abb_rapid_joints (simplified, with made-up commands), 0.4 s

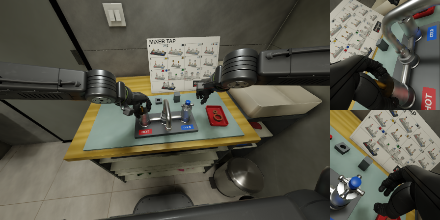R joints 138 56 -125 134 76 -67 78, 447 -188 143, 0 0 -100, 100 -1 0, 20, tips 13 23 105, 20 56 105, 5 56 105, -8 34 55, -18 33 50. L joints 123 42 -118 128 77 -44 51, 436 52 101, 0 0 -100, -73 68 0, 37, tips 14 -14 104, 20 -63 105, 5 -63 105, -8 -36 47, -19 -35 43. Torso joints 627. Base. Head -6 48. Camera 131 -8 445, 67 -7 -74, -10 -99 0
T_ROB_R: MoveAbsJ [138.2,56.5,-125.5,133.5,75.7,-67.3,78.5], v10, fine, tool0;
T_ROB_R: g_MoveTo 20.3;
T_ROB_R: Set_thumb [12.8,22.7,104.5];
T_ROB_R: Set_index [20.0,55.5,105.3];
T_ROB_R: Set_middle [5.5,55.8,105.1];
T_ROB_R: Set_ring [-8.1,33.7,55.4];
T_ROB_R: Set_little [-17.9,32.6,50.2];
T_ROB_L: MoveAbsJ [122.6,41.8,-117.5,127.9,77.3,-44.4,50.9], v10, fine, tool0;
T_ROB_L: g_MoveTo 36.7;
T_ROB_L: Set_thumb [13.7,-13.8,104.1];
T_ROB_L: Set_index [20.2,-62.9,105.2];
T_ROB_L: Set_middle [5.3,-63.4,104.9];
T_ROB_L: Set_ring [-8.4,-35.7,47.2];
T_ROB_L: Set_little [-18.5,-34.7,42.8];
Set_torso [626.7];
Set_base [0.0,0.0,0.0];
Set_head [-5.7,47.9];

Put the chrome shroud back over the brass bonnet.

T_ROB_R: MoveAbsJ [138.2,56.5,-125.5,133.6,75.7,-67.3,78.5], v10, fine, tool0;
T_ROB_R: Set_thumb [13.3,22.8,104.8];
T_ROB_R: Set_index [19.9,56.0,105.1];
T_ROB_R: Set_middle [5.5,55.6,105.1];
T_ROB_R: Set_ring [-8.1,33.8,55.5];
T_ROB_R: Set_little [-17.7,32.7,50.0];
T_ROB_L: MoveAbsJ [124.8,41.7,-117.5,127.7,80.1,-44.7,50.3], v30, fine, tool0;
T_ROB_L: g_MoveTo 42.8;
T_ROB_L: Set_thumb [13.5,-10.5,104.2];
T_ROB_L: Set_index [20.4,-67.1,105.3];
T_ROB_L: Set_middle [5.3,-67.7,105.1];
T_ROB_L: Set_ring [-8.5,-35.1,47.3];
T_ROB_L: Set_little [-18.3,-34.7,42.8];
